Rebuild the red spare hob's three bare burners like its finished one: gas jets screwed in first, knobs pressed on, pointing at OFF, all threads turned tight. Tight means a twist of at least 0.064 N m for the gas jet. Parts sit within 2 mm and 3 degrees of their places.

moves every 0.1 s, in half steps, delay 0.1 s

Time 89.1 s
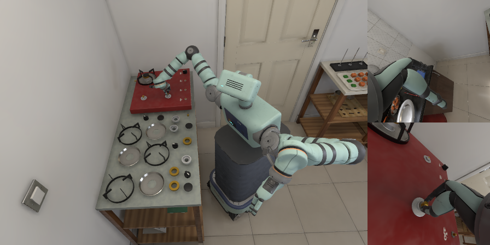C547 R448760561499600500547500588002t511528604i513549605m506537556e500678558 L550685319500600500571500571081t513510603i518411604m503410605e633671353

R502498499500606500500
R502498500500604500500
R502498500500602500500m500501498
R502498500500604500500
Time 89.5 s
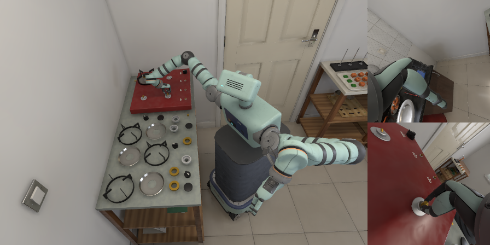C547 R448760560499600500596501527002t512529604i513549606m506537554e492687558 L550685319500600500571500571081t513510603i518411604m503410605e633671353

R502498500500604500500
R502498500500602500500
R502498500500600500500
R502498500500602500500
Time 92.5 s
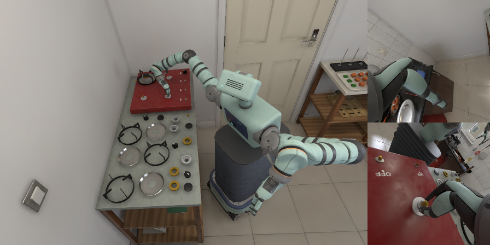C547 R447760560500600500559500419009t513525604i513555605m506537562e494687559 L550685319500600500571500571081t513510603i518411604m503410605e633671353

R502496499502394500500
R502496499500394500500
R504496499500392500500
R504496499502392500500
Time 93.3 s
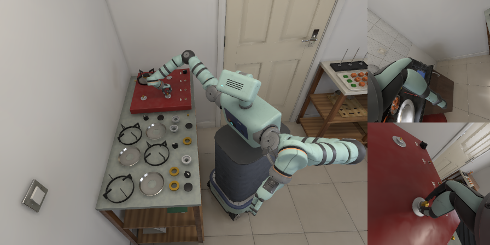C547 R447760560500600500576500565009t513525604i513555605m506537562e494685558 L550685319500600500571500571081t513510603i518411604m503410605e633671353

R502496500500396500500
R504496501500396500500e554454497
R504496501500394502500
R502496500498398501500t500501500i500498500
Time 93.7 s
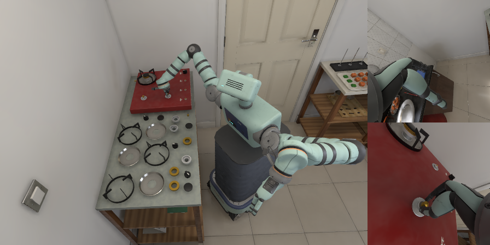C547 R448760561500600501504499600009t513525604i513555605m506537562e505675558 L550685319500600500571500571081t513510603i518411604m503410605e633670353

R502496500498416500500t500504500i500496500e552476499
R501498502500440500500
R500498502500468502500i501496500
Rt500503500i500501500
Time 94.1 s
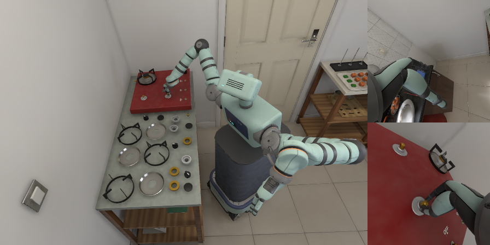C547 R448760561500600501443500582005t513527604i513552605m506537562e516668557 L550685319500600500571500571081t513510603i518411604m503410605e633670353

R500496500498504500500i501497499
R502496500500512500500t501507498i501492498m500500498
R501498502500530502500t501511496i502488496m500500497
R500498502500552502500
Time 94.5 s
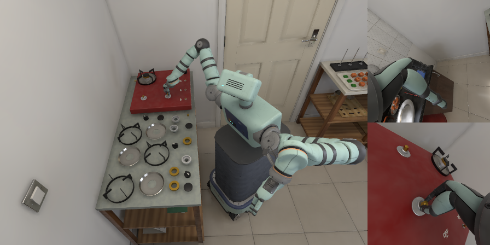C547 R448760560500600500442500582003t513528604i513551605m506537561e516668557 L550685319500600500571500571081t513510603i518411604m503410605e633670353

R500498500500576500500t501512496i501489496m500500497
R502498500500596500500t502512496e441540505
R502498500500604500500m500500497
R502498500500606500500t503512496
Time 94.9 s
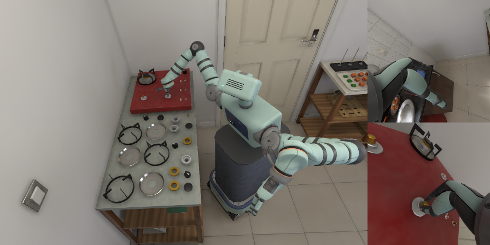C547 R448760561499600500494500600002t512528604i513549605m506537558e507673558 L550686319500600500571500571081t513510603i518411604m503410605e633671353

R502498500500606500500
R502498500500606500500m500500498
R502498500500606500500
R502498500500606500500
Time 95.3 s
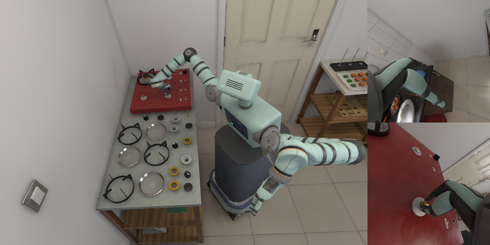C547 R448760560499600500568500573002t512529604i513550605m506537555e496683558 L550685319500600500571500571081t513510603i518411604m503410605e633671353

R502498500500604500500m500501498
R502498500500604500500
R502498500500604500500
R502498500500602500500
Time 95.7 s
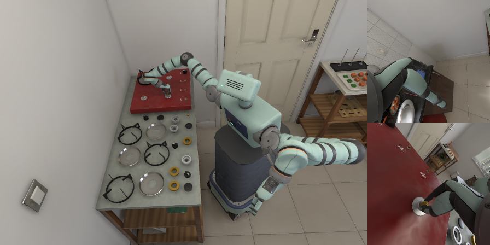C547 R448761560500600500600500500002t512529604i513550605m506538553e491690559 L550685319500600500571500571081t513510603i518411604m503410605e633671353

R501498502500602500500
R502498500500604500500
R502496500500604502500e529474507
R502496500500604502500
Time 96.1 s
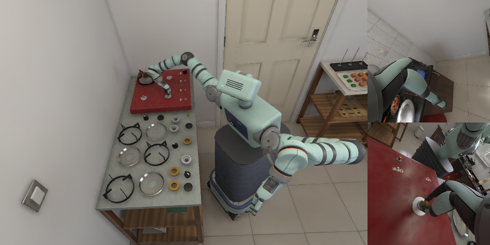C547 R447761560501600501569500428003t512529604i513550605m506538553e493688559 L550685319500600500571500571081t513510603i518411604m503410605e633671353

R504498501500604502500
R504498501500604500500
R502496500500606500500
R502498500500602502500
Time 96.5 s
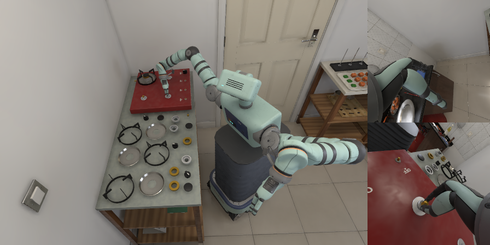C547 R447761560501600500496500400002t513529604i513550605m506538553e502680560 L550685319500600500571500571081t513510603i518411604m503410605e633670353

R504498501500584502500
R504496501500562500500t501509498i501492498
R502496500500536500500t500503499i500497499
R502498499500516502500t500499500i500500499
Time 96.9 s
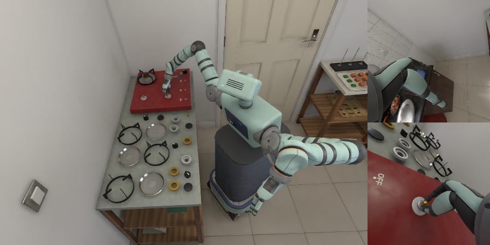C547 R447761561501600500437500423002t513529604i513550605m506538553e510671557 L550685319500600500571500571081t513510603i518411604m503410605e633670353

Rt500498500i500501500
Rt501498500i500502500
R502496500i500501500
Rt500499500
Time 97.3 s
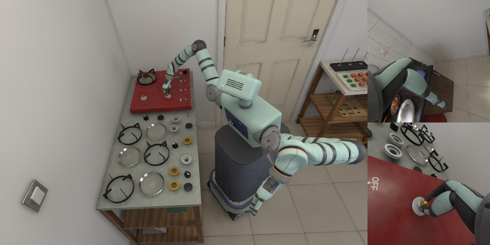C547 R447761561500600500431500428006t513527604i513552605m506538553e512670557 L550685319500600500571500571081t513510603i518411604m503410605e633671353

R502498500500496500500
R502498500500474500500
R502496500500448500500
R500498500500422500500
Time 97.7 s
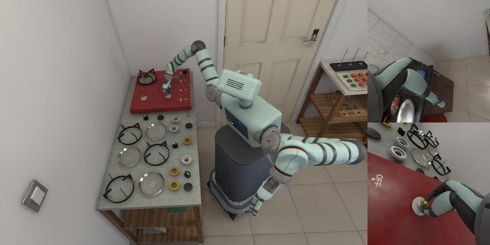C547 R448761560500600500442500418007t513526604i513553605m506538553e510671557 L550685319500600500571500571081t513510603i518411604m503410605e633671353

R500498500500402500500i500501500m500498503
R502498500500394500500t500499500m500499503
R502498499502392500500m500498504
R502498499502392500500t500499500m499500505
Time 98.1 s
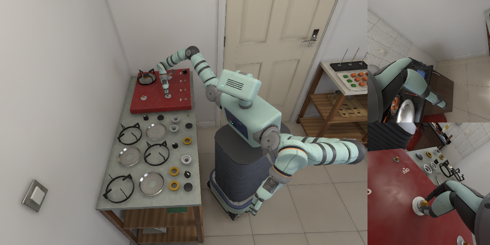C547 R447761561500600500513500401007t513526604i513554605m506537555e501680559 L550685319500600500571500571081t513510603i518411604m503410605e633671353

R504496499500392498500
R504496501500392498500t500499500i500501500m500500504
R502498499500392500500m500500502
R502498499500392500500m500500502
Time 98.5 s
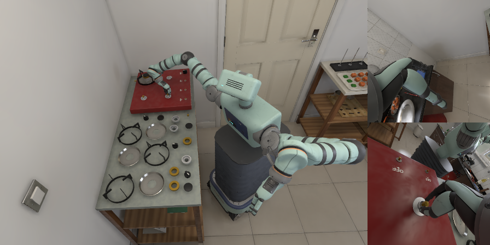C547 R448761561500600500582500443008t513525604i513554605m505536560e492689559 L550685319500600500571500571081t513510603i518411604m503410605e633671353

R502496499502390500500
R502496499502390500500
R502496500502392500500
R504498501500392500500e518478501
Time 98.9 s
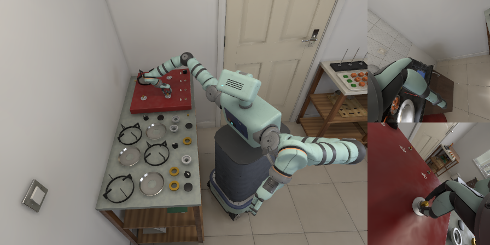C547 R447761560500600500597500523009t513524604i513555605m505536562e491689558 L550685319500600500571500571081t513510603i518411604m503410605e633670353

R504496501500392500500
R502496500500394500500
R504496501500394500500
R504496501500392500500
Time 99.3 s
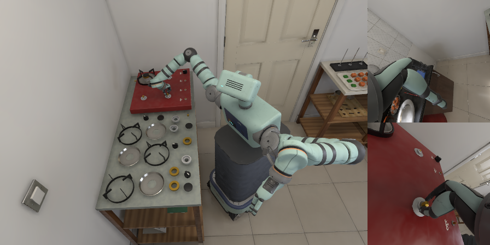C547 R447761561500600500548500588009t513524604i513555605m505536562e497682558 L550685319500600500571500571081t513510603i518411604m503410605e633671353

R502496500500396502500t500502500i500499500e554458499
R502498500498414501500t500504500i500497500
R502498500498436500500
R502498500500464500500t500504500i500496500
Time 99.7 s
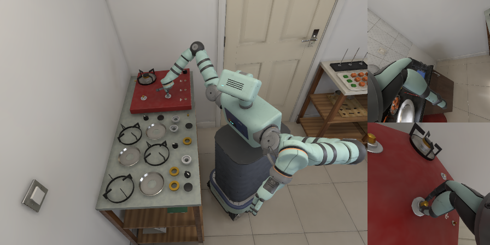C547 R448761560500600500478500598006t513527604i513553605m505536562e508672558 L550685319500600500571500571081t513510603i518411604m503410605e633670353

Rt500499500i500496500
R500496502500504502500i500498500
R500496502500512500500t500504499i500497499
R502498500500532500500t500509497i501493497m500500498
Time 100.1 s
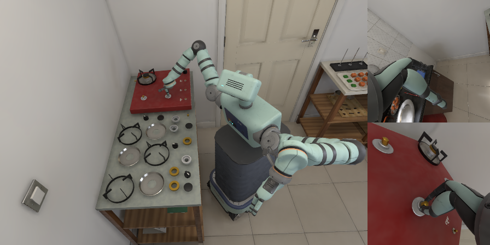C547 R448761561500600500471500596005t513526604i513551605m505536562e511670557 L550685319500600500571500571081t513510603i518411604m503410605e633671353

R502498500500554502500t501513496i502490496m500500497
R500498500500578500500
R502498500500598500500m500500497
R502498500500604500500t503511497e450554508
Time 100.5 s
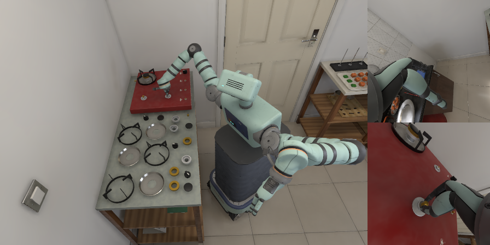C547 R448761560500600500518500598002t511529604i514549604m505536559e504675557 L550685319500600500571500571081t513510603i518411604m503410605e633671353

R502498500500606500500m500500497
R502498500500608500500
R502498500500608500500
R502498500500606500500t504511497m500500498
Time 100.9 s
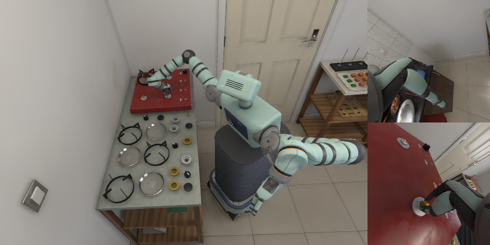C547 R448761560500600500585500553002t511529604i514550604m505536556e494685558 L550685319500600500571500571081t513510603i518411604m503410605e633671353

R502498500500604500500
R501498502500606500500
R502498500500606500500m500501498
R502498500500606500500
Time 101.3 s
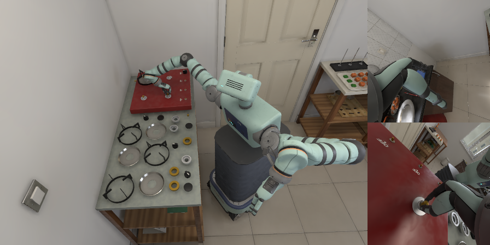C547 R447761560500600500596500474002t512529604i514550605m505537554e491691559 L550685319500600500571500571081t513510603i518411604m503410605e633671353

R503498503500604500500
R503498503500604502500
R504498501501606502500
R504496501502608500500e544458505
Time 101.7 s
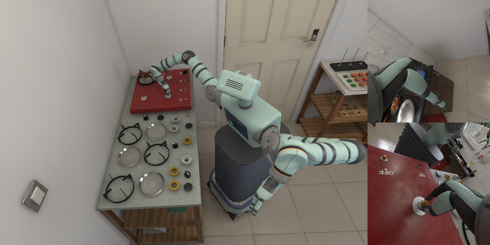C547 R447761560500600500547500412002t513529604i514550605m505537553e494687559 L550685319500600500571500571081t513510603i518411604m503410605e633671353

R504498501500608502500
R504498501500606502500
R504498501500602500500
R502498500500586502500
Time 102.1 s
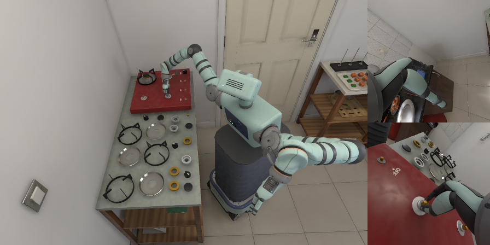C547 R447761561501600500467500405002t513529604i514550605m505537553e504677559 L550685319500600500571500571081t513510603i518411604m503410605e633670353

R504498499501564502500t502508498i501493498
R504498499500538500500t500503499i500498499
R502496500500516500500t500499500i500501500
Ri500501500
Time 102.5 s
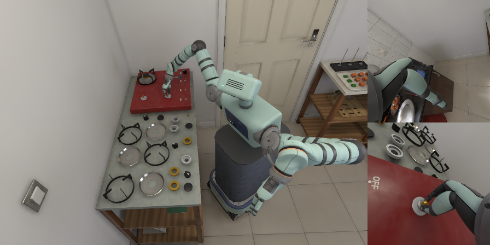C547 R447761561501600500432500427003t513529604i514551605m505537553e511670557 L550685319500600500571500571081t513510603i518411604m503410605e633670353

Rt501498500i500501500
Ri500501500
hold
R502498500500496500500
R502498500500476500500t500498500m500499503
R502498499500450500500i499500500m500499506
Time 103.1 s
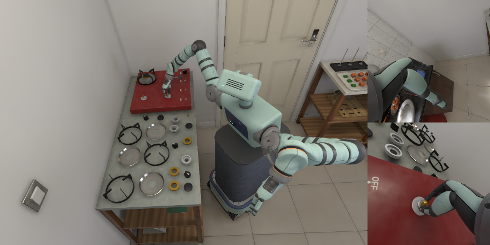C547 R447761561500600500432500427006t513526604i514553605m505537553e511670557 L550685319500600500571500571081t513510603i518411604m503410605e633670353

R500498498500424500500i499501500m500499506
R500498500500406500500m500500503
R502498500500398500500m500500502
R502498500500396500500m500500502
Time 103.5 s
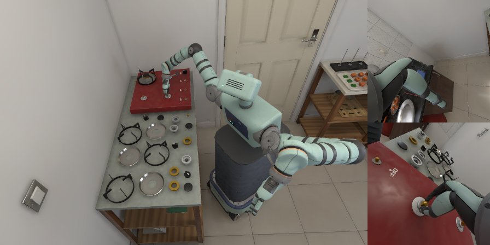C547 R447761560500600500480500402008t513525604i513554605m505536559e504677559 L550685319500600500571500571081t513510603i518411604m503410605e633671353

R502496500500396500500
R504496499500396500500m500500502
R504498499500396498500m500500502
R502498499502396499500
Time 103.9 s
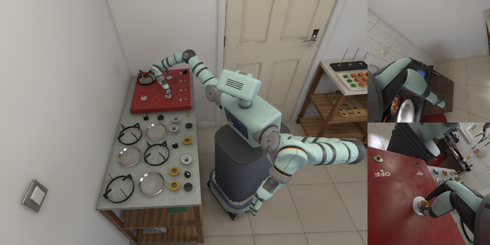C547 R447761561500600500556500417008t513525604i513554605m506536561e494687559 L550685319500600500571500571081t513510603i518411604m503410605e633670353

R502496499502396500500m500501501
R502496499500396500500
R502498499500396500500
R502496500500396500500
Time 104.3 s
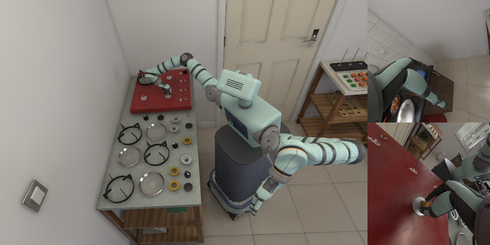C547 R447761560500600500599500483008t513525604i513554605m506536562e491691559 L550685319500600500571500571081t513510603i518411604m503410605e633670353

R504496501502396500500
R504496501502396500500e522472502
R504496501500396500500
R502496500500396500500
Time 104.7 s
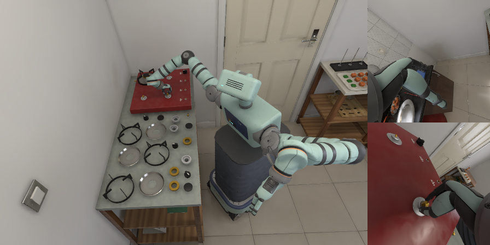C547 R447761560500600501580500559008t513525604i513554605m506537562e494686558 L550685319500600500571500571081t513510603i518411604m503410605e633670353

R502498500500398500500
R502496500498398500500e550458496
R503496503498398501500
R504496501500402502500t499502500i500499500
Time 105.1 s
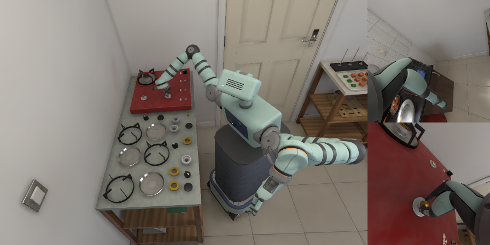C547 R447761561501600500513500599008t513525604i513554605m506537562e503676558 L550685319500600500571500571081t513510603i518411604m503410605e633671353

R502496500500418502500t499504500i500497500
R502498500498438500500
R500498500500468500500t500504500i500497500
Rt501500500i500499500
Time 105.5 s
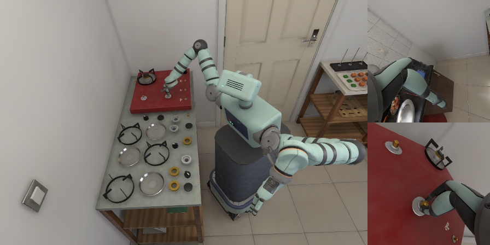C547 R448761560501600500451500587005t513527604i513552605m506537562e514669557 L550685319500600500571500571081t513510603i518411604m503410605e633671353

R500498502500504502500t501504499i501497499e500506506
R501498502498512501500t501507498i501494498m500500497
R502496500498530500500
R500496500500550500500t501508498
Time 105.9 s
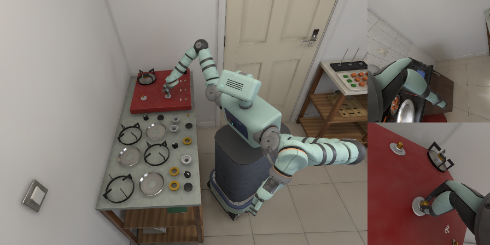C547 R448761561500600500452500588004t512528604i513551605m506537561e514669557 L550685319500600500571500571081t513510603i518411604m503410605e633671353

R500498500500574500500t502509497i501494498m500500497
R500498502500594500500t502510497i501493498
R502498500500602500500t502511497i501492498m500500497e442548508
R502498500500602500500t503512496i501491497m500500497
